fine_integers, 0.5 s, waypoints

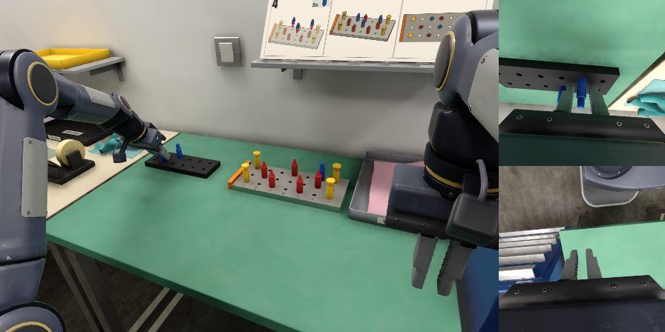R 285 -253 172, 0 0 -100, 0 100 0, 13. L 623 426 39, 57 0 -82, 0 100 0, 26. Base. Camera 4 -190 451, 77 40 -49, 43 -90 -7
28489,-25321,17224,53,31411,36,1316,62343,42596,3919,3,25321,-11,2554,0,0,0

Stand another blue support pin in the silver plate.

28529,-25398,17199,53,31412,35,1316,62343,42596,3919,40,25258,4,0,-18,-2,3
